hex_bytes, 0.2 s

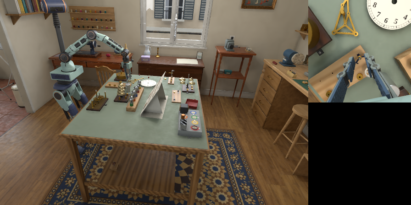R -263 784 1907, 6 99 14, 90 0 -44, 30. Base. Camera 890, 1 50 87, 100 -2 0

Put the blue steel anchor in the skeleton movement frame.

8017FE82D7E780A7E9C8A800800800
